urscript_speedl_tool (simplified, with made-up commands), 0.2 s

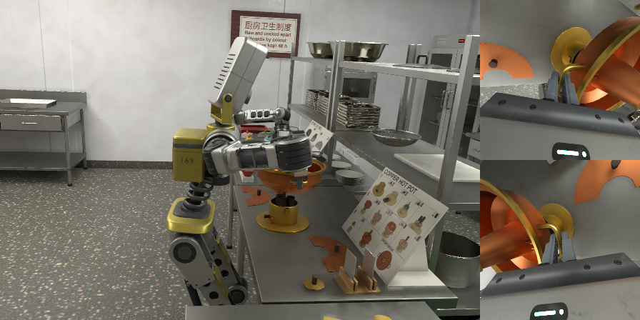R 238 469 1388, 17 89 43, 8 42 -90, 10. L 205 470 1715, 1 91 -42, 10 -42 -90, 10. Base. Camera 690, 1 27 96, 100 -5 0

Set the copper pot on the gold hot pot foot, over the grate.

right: speedl(in_tool([-0.050, 0.057, 0.062, 0.00, 0.00, 0.00]), a=5)
right: rq_move(254)
left: speedl(in_tool([-0.033, -0.017, 0.088, 0.00, 0.00, 0.00]), a=5)
left: rq_move(255)
set_base([0.000, 0.000, 0.00])
